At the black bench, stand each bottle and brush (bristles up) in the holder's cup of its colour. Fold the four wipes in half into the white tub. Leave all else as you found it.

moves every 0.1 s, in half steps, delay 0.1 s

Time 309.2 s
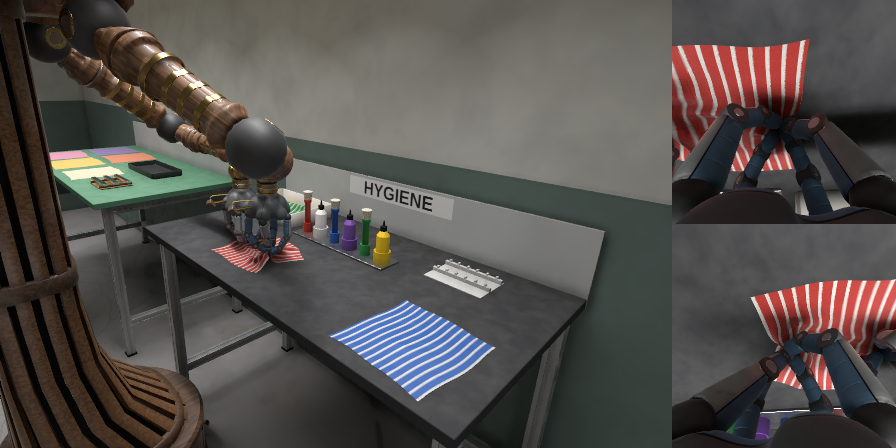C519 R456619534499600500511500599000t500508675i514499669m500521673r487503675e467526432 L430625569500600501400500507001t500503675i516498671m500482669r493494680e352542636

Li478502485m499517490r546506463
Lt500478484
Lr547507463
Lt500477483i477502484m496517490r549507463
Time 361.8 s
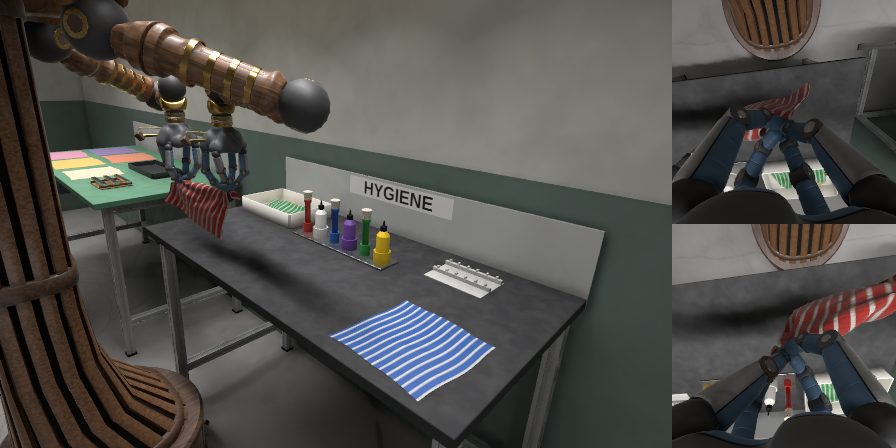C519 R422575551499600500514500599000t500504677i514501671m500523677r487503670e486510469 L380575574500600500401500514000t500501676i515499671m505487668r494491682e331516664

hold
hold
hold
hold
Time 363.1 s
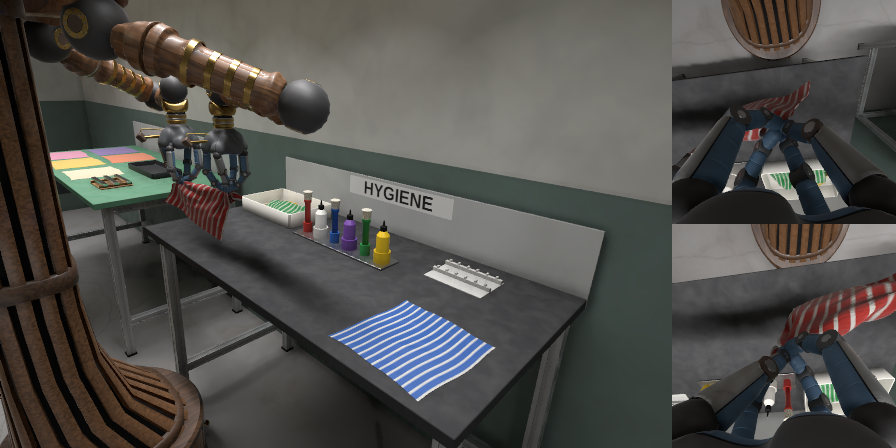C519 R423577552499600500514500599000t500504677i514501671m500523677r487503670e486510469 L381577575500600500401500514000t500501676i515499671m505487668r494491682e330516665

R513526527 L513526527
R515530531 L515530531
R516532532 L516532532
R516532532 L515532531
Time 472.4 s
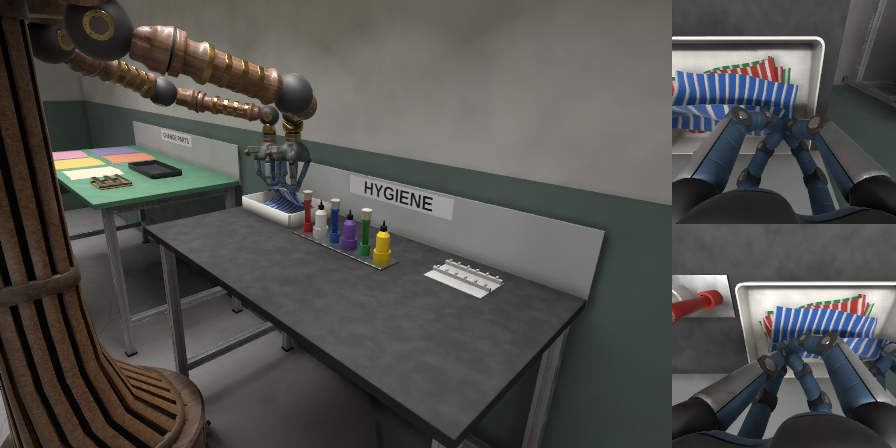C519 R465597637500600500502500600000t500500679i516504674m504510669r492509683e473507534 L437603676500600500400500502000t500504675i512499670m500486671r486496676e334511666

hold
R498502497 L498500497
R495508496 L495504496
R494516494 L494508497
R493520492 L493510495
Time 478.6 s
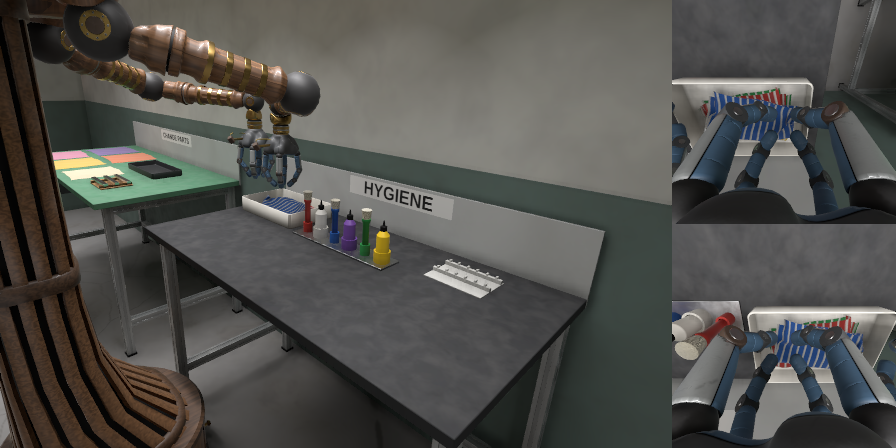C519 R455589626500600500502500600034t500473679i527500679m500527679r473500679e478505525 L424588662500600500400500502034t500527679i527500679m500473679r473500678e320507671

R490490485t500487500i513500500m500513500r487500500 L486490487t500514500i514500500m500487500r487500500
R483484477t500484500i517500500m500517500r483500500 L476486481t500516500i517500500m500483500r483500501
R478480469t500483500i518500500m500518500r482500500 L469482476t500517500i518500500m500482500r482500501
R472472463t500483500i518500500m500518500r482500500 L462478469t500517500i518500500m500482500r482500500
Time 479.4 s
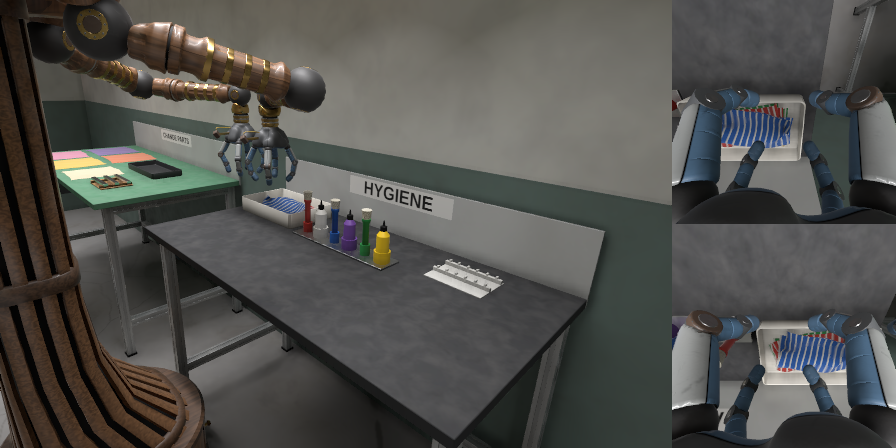C519 R446580615501600501502499600103t500438679i561500679m500560679r439500679e482503517 L412582653501600501400501502104t500562679i561500679m500439679r439500679e310505673

R470472450e510492476 L453474464
R471474448e510492474 L453474464
R473474447 L455472463
R474476446 L455474463
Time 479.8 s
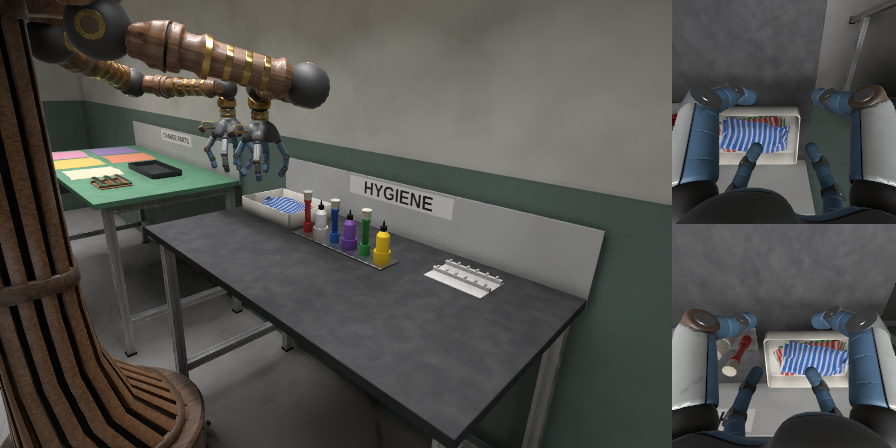C519 R439574605501600501502499600109t500436679i564500679m500564679r436500679e485500511 L402576645501600501400501502109t500565679i564500679m500436679r436500679e301504675

R476476445 L453474464
R477478442 L453474464
R480480443 L453474464
R481482449e508492473 L458476466e479490503
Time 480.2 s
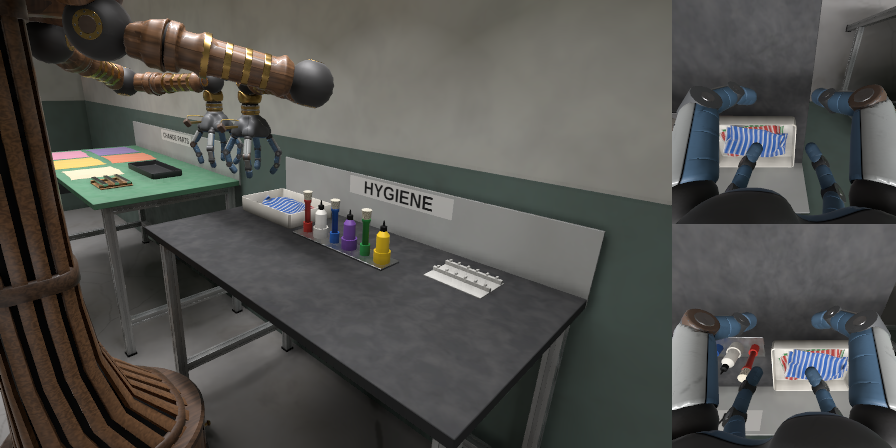C519 R434569593501600501502499600109t500436679i564500679m500564679r436500679e487499503 L392571638501600501400501502109t500565679i564500679m500436679r436500679e294503675

R484484454 L464480472e483486503
R486488462 L469484478
R490490469 L476486481
R491492475 L482488485
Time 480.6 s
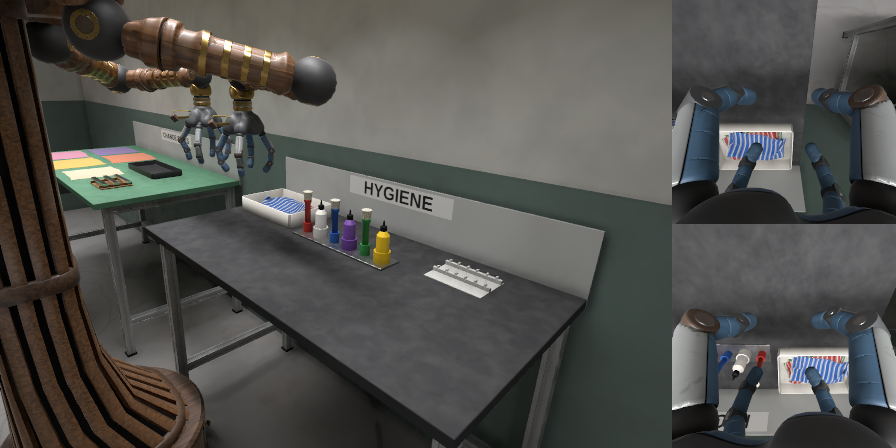C519 R430566583501600501502499600109t500436679i564500679m500564679r436500679e489498497 L383566632501600501400501502109t500565679i564500679m500436679r436500679e288501675

R495494482 L487492489
R497496490 L492496493
hold
hold
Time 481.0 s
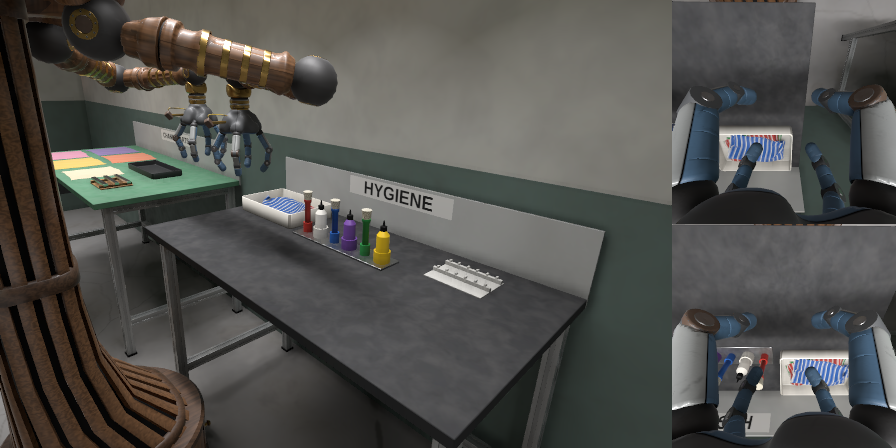C519 R429565579500600500502500600109t500436679i564500679m500564679r436500679e489498494 L380565630500600500400500502109t500565679i564500679m500436679r436500679e287500675

R499500498
hold
hold
hold
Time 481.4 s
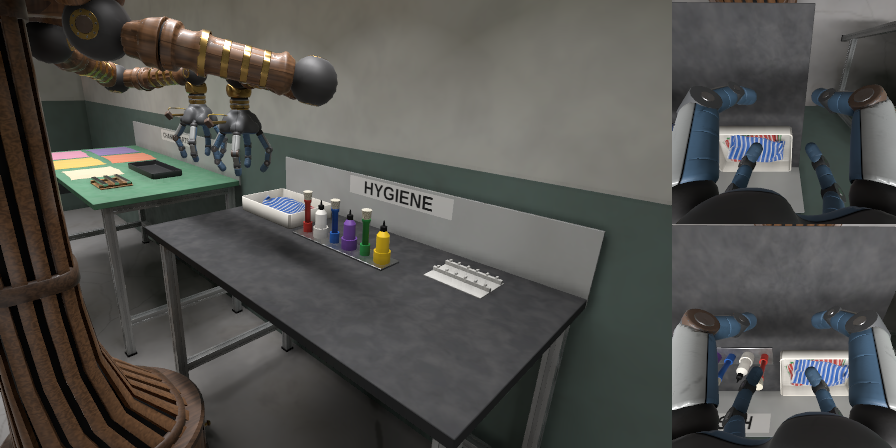C519 R429565579500600500502500600109t500436679i564500679m500564679r436500679e489498495 L380565630500600500400500502109t500565679i564500679m500436679r436500679e287500675

hold
hold
hold
hold
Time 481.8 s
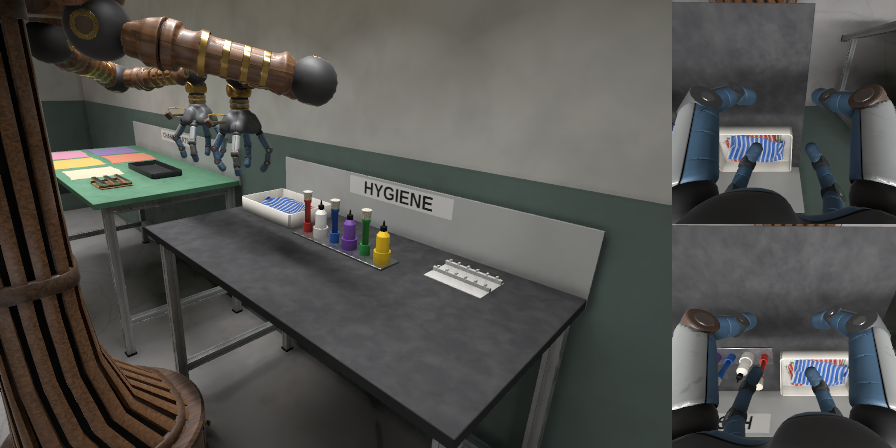C519 R429565579500600500502500600109t500436679i564500679m500564679r436500679e489498495 L380565630500600500400500502109t500565679i564500679m500436679r436500679e287500675

hold
hold
hold
hold
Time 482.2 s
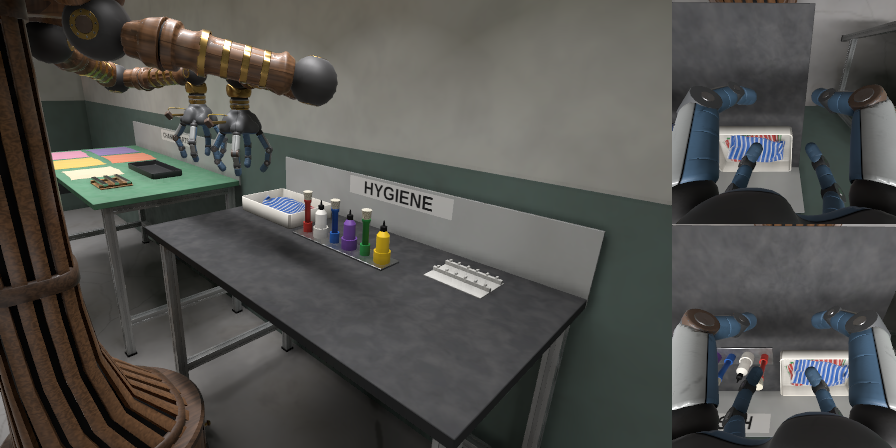C519 R429565579500600500502500600109t500436679i564500679m500564679r436500679e489498495 L380565630500600500400500502109t500565679i564500679m500436679r436500679e287500675

done
